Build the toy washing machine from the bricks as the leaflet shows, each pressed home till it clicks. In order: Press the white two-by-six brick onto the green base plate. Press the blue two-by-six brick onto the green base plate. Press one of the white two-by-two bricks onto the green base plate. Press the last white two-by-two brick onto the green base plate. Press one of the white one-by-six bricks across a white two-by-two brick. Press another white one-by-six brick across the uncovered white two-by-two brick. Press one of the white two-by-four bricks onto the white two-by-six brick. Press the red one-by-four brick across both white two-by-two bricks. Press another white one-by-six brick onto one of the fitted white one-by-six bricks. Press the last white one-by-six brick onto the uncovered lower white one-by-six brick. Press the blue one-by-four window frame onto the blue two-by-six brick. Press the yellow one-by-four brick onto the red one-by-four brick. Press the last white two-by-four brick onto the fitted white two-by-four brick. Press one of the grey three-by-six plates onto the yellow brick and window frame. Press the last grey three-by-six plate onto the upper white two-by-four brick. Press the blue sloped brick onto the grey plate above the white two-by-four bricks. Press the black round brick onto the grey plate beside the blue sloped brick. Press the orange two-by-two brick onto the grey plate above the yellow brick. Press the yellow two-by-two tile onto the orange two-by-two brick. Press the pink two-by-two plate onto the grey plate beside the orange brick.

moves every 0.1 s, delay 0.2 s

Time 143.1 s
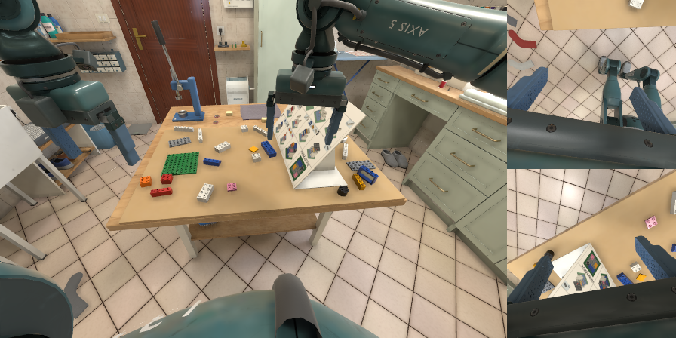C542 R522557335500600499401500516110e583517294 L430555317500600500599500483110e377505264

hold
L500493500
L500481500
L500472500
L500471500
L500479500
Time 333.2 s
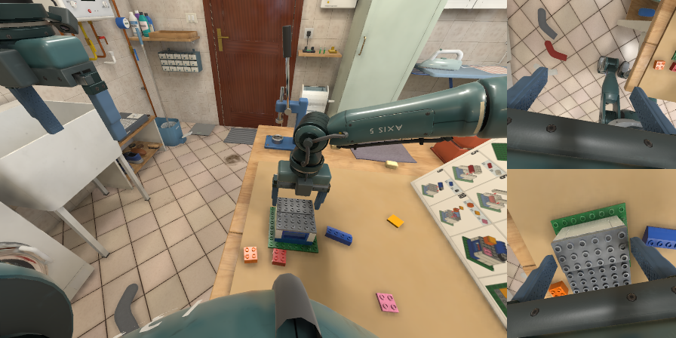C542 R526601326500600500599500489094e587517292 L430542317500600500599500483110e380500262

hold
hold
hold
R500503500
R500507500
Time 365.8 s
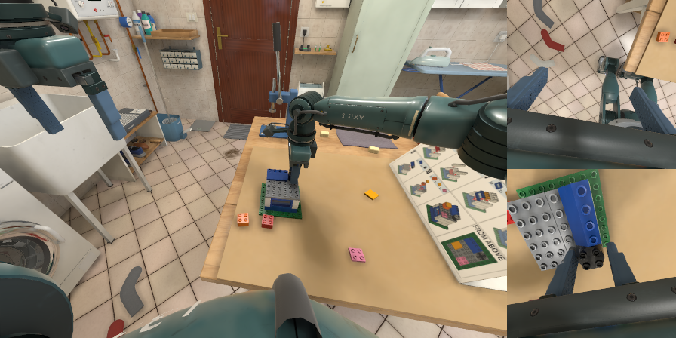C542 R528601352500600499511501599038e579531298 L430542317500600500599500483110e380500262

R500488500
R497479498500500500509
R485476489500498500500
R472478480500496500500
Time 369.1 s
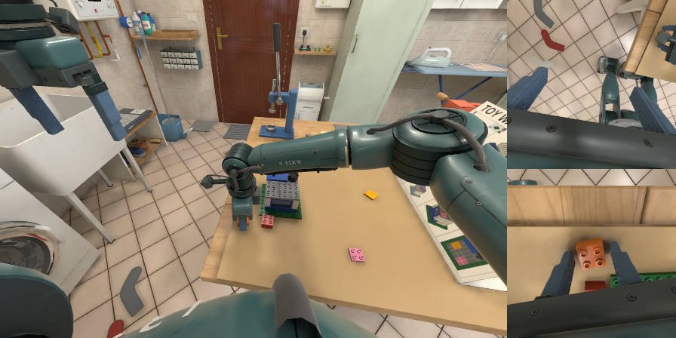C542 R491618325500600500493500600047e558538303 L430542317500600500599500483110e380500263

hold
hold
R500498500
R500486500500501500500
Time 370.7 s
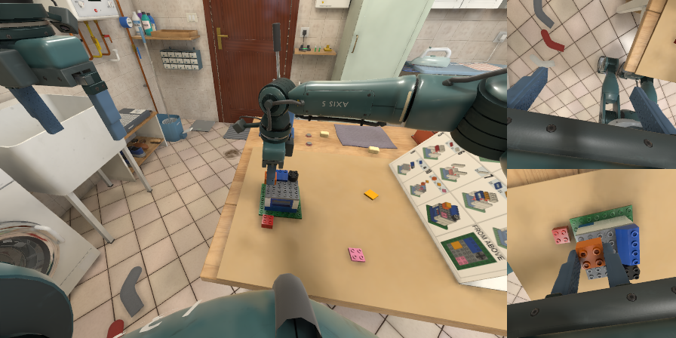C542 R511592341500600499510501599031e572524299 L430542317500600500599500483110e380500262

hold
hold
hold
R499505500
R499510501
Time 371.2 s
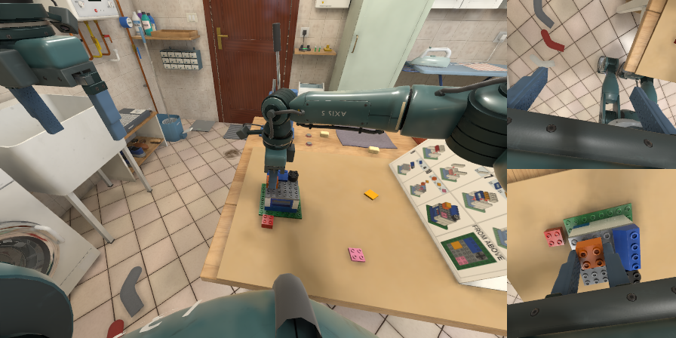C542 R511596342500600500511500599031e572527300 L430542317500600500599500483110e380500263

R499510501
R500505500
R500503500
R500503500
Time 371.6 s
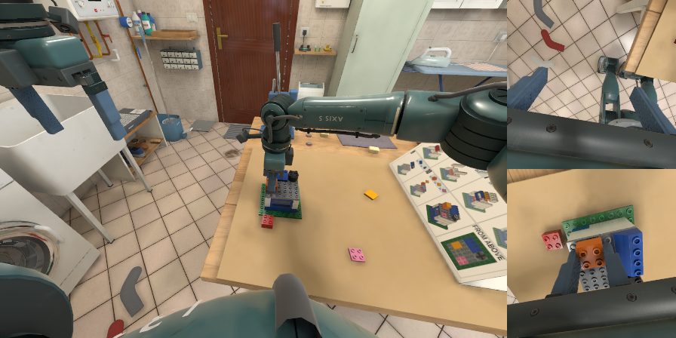C542 R511599342500600499511501599031e572529300 L430542317500600500599500483110e380500262

R500505500
R500508500
R500512500
R500515500
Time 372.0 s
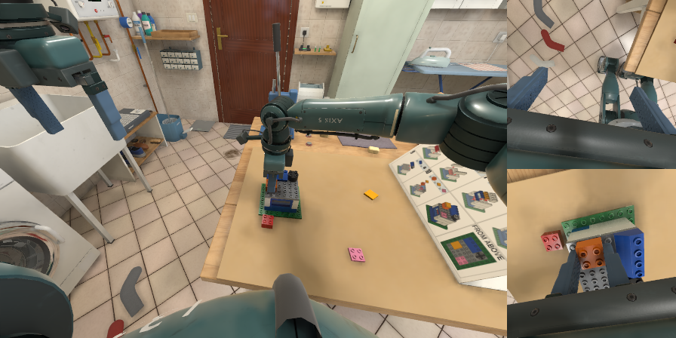C542 R511600342500600500511500599031e572529300 L430542317500600500599500483110e380500263

R500514500
hold
hold
R500507500
R500501500499500500510
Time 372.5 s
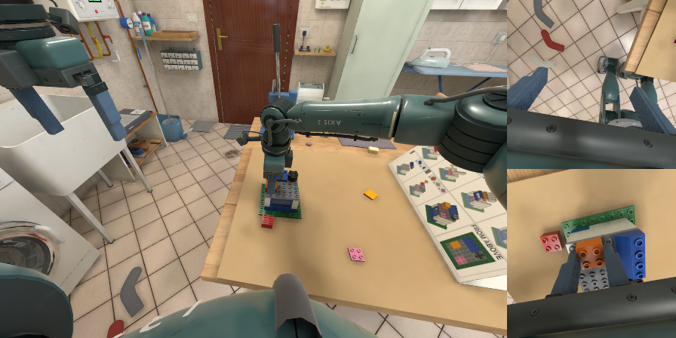C541 R511601343500600500511500599031e571530301 L430542317500600500599500483110e380500263

R500499500499500500508
hold
hold
R500498500
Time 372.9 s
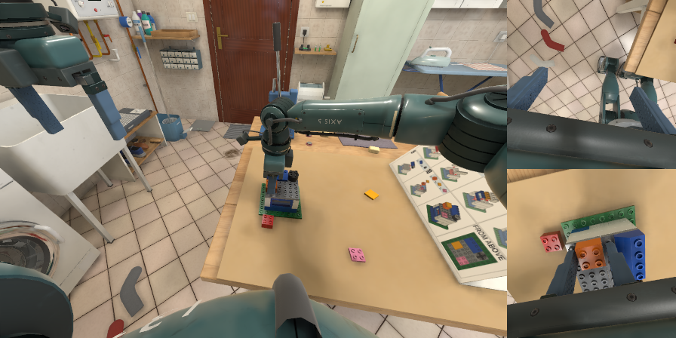C542 R511601342500600499511501599039e572530300 L430542317500600500599500483110e380500262

R501488500
R505478500500499500509
R522476502501496500500
R539482504500492500500e530489489
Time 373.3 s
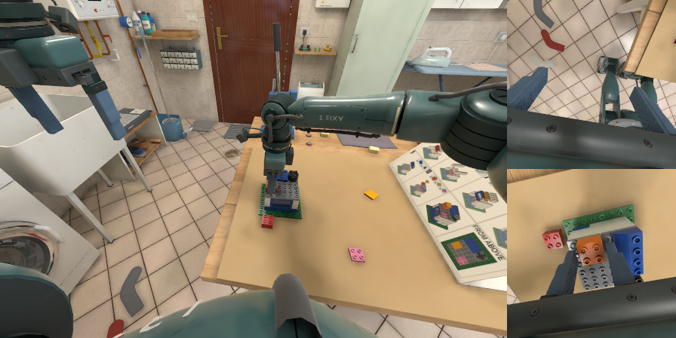C542 R511597342500600499511501599039e572529300 L430542317500600500599500483110e380500262

R550489505500490500500e536492486
R552494505500489500500
R552496505500489500500
R552498505500489500500
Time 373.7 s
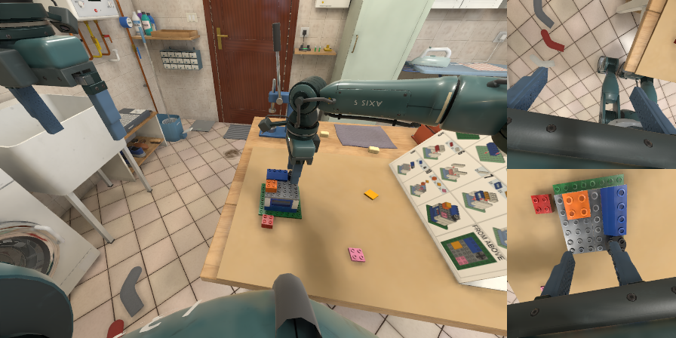C542 R528590344500600500499500600048e582524296 L430542317500600500599500483110e380500262

R553500505500489499500
R552500505500489499500
R552501505500489500500
R552503505500490500500
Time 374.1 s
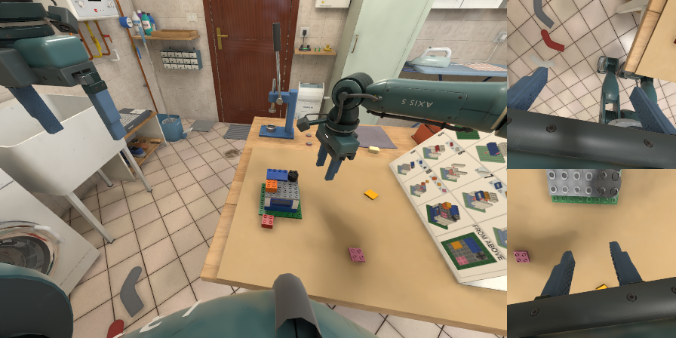C542 R550590346500600500483500599048e597525289 L430542317500600500599500483110e380500263

R552505505500490499500
R551508505500489499500e516505487
R550514505500489500500e513506490
R548519505500489500500
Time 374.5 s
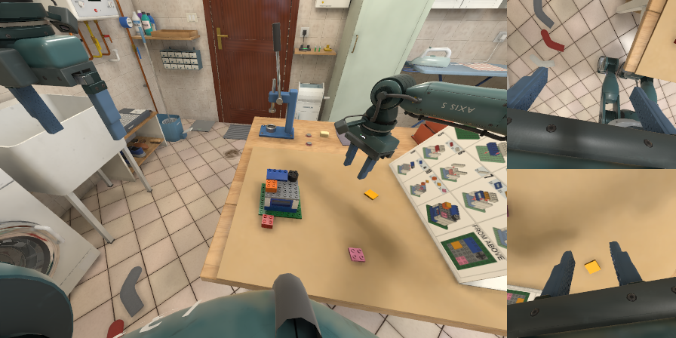C542 R572591348500600500468500595048e606528283 L430542317500600500599500483110e380500263

R543528504500489499500
R535534504500490499500
R522535502500491500500
R510529501501493500500
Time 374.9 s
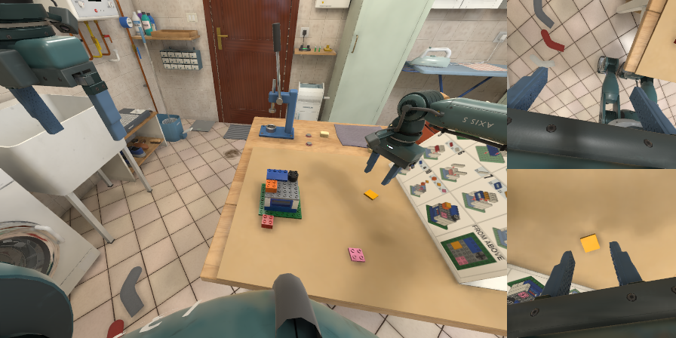C542 R591601350500600500453500588048e611533279 L430542317500600500599500483110e380500263

R503517501
hold
R500500500
hold
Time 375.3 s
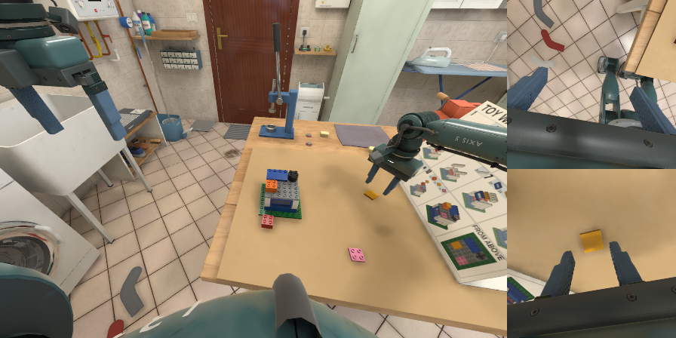C542 R595611351500600500447500585048e612539279 L430542317500600500599500483110e380500263

R500501500
R499505500
R498510500499500500500
R499513500
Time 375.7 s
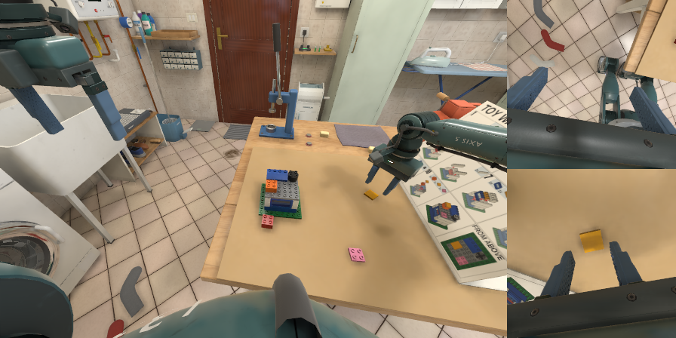C542 R595611351500600500447499585048e612539279 L430542317500600500599500483110e380500263

R499515501
R500514500
R500512500
R500508500
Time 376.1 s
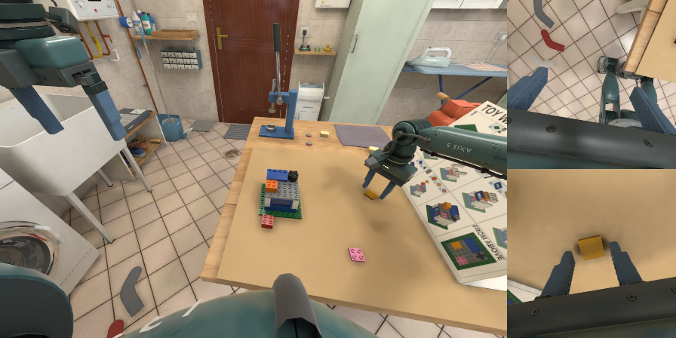C542 R595617351500600499447500585048e611541280 L430542317500600500599500483110e380500263

R500505500
R500502500
hold
R500500500500500500460
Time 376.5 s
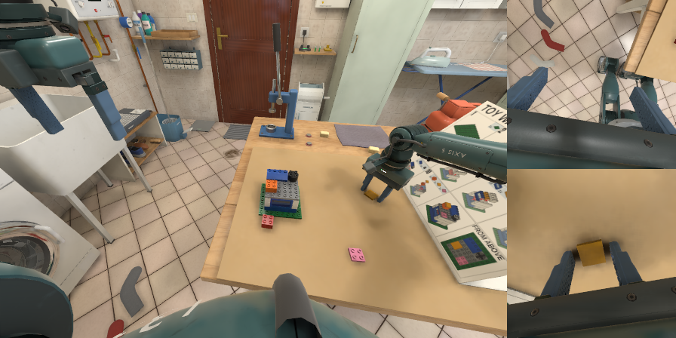C542 R595620351500600499447500585048e610543280 L430542317500600500599500483110e380500263

R500500500500500500460
R500500500500500500460
R500500500500500500465
hold
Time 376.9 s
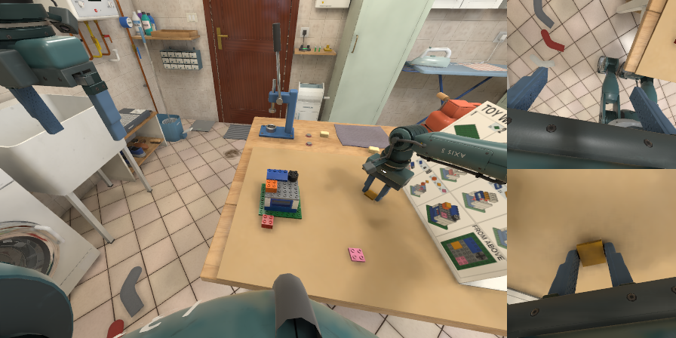C542 R595620351500600499447500585032e610543280 L430542317500600500599500483110e380500263

hold
R500497500
R499486500500502500500
R497472500500505500500
R490459499500507500500
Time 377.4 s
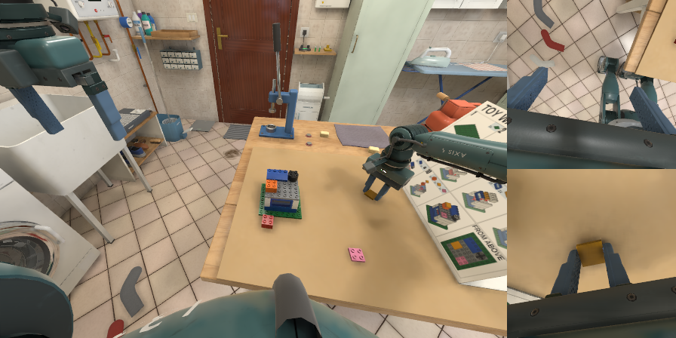C542 R595619351500600499447500585031e610543280 L430542317500600500599500483110e380500262

R481452498500509500500
R469454497500511500500e496475501
R459462496500511500500e492477504
R452472495500511500500e488481508
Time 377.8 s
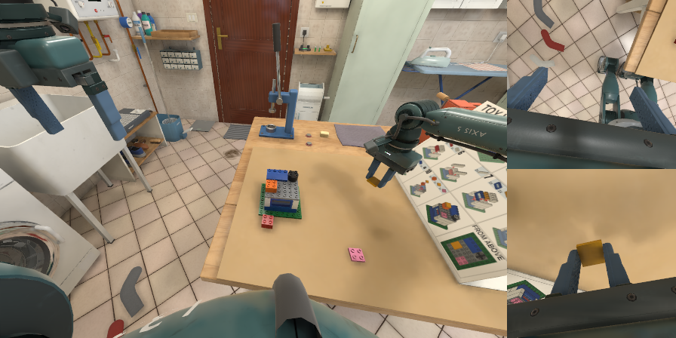C542 R589601350500600500457500590031e611536279 L430542317500600500599500483110e380500263

R448480494500511501500
R445487494500511501500
R443492495500511500500
R443496495500511500500
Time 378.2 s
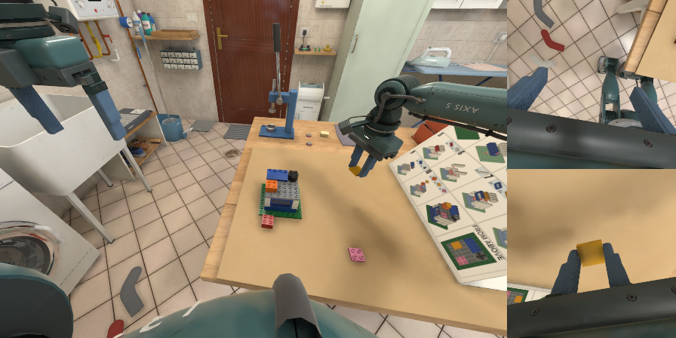C542 R569590348500600500472500596031e607527282 L430542317500600500599500483110e380500263

R443499494500511500500
R443501494500511501500
R443502494500511501500
R443503495500511500500e463496517
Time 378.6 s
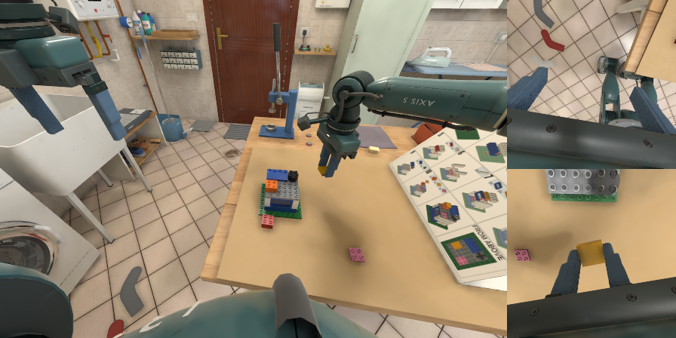C542 R545589345501600500488500599031e597525289 L430542317500600500599500483110e380500263

R445505495500511500500e461497516
R451507495500510501500e465500513
R460509496500508501500
R474511497500505500500
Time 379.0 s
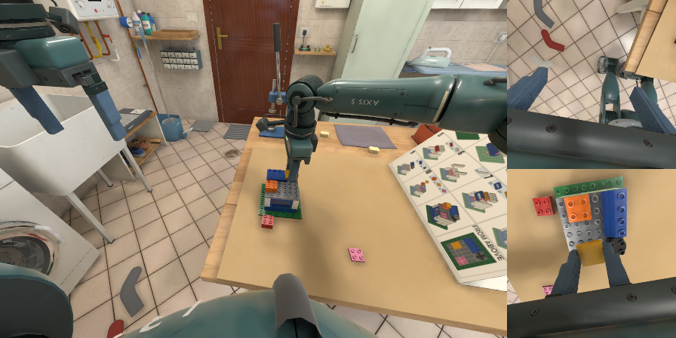C542 R521591343501600500504500600031e582524296 L430542317500600500599500483110e380500263

R485512498500503500500
R494509499
hold
R500500501
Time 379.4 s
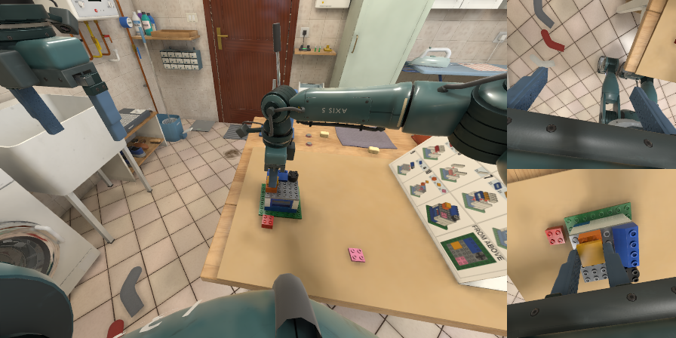C542 R511595342500600500511500599031e572526299 L430542317500600500599500483110e380500263

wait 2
R500501500
R500503501
R500504501
R500504500
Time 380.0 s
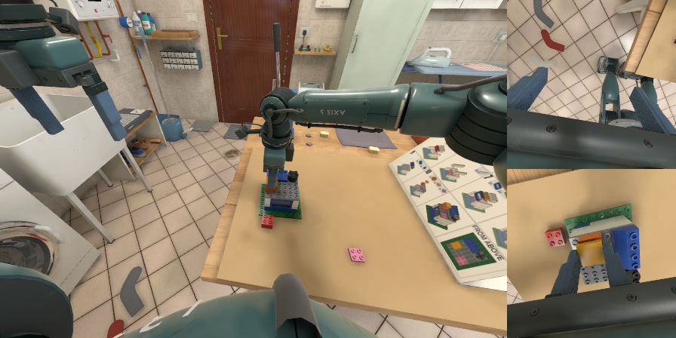C542 R511596342500600500511500599031e572526300 L430542317500600500599500483110e380500263

R500507500
R500510500
R500511500
hold
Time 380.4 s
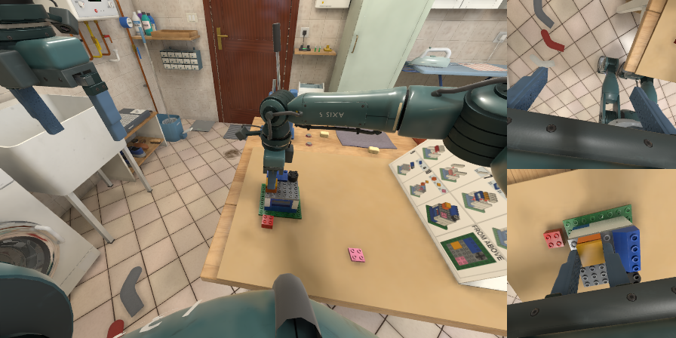C542 R511597342500600500511500599031e571527300 L430542317500600500599500483110e380500263

hold
R500504500
R500500500499500500510
R500499500499500500508
hold
